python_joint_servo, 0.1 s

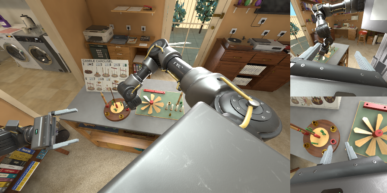R joints 87 26 -124 114 -69 -48 20, 520 -255 137, 51 -18 -84, -34 -94 0, 40. L joints 60 43 -70 106 -34 45 -142, 427 54 369, -37 -93 -7, -88 37 -29, 110. Torso joints 925. Base. Head -39 50. Camera 110 -49 757, 50 -41 -76, -64 -77 0
right.servo_j([1.511, 0.447, -2.161, 1.981, -1.209, -0.835, 0.356])
right.gripper.move(0.040)
left.servo_j([1.054, 0.744, -1.227, 1.844, -0.585, 0.781, -2.472])
left.gripper.move(0.110)
torso.move(0.925)
base.move(0.000, 0.000, 0.000)
head.move(-0.689, 0.870)

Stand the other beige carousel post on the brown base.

right.servo_j([1.476, 0.604, -2.183, 2.071, -1.140, -0.945, 0.241])
left.servo_j([1.054, 0.744, -1.228, 1.844, -0.585, 0.780, -2.472])
